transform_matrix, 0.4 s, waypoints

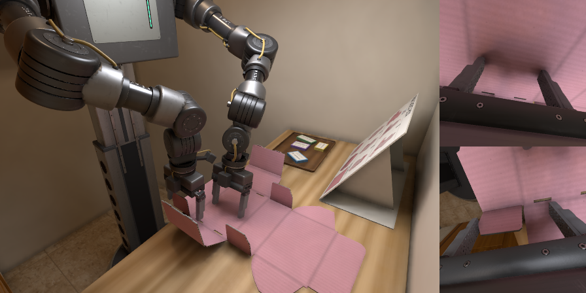R 425 -68 39, -10 -1 -100, 99 7 -10, 110. L 501 29 17, 2 -22 -98, 100 8 0, 86. Base. Camera 887 -367 488, -65 62 -45, 70 71 -3
right matrix: -0.074 0.992 -0.098 0.425 0.997 0.073 -0.011 -0.068 -0.004 -0.099 -0.995 0.039; gripper: 0.110
left matrix: -0.073 0.997 0.018 0.501 0.972 0.075 -0.221 0.029 -0.222 0.001 -0.975 0.017; gripper: 0.086
base: 0.000 0.000 0.000

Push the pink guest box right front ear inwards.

right matrix: -0.068 0.997 -0.038 0.449 0.998 0.068 -0.003 -0.066 -0.001 -0.038 -0.999 0.061; gripper: 0.109
left matrix: -0.073 0.997 0.012 0.501 0.974 0.074 -0.213 0.029 -0.213 -0.004 -0.977 0.003
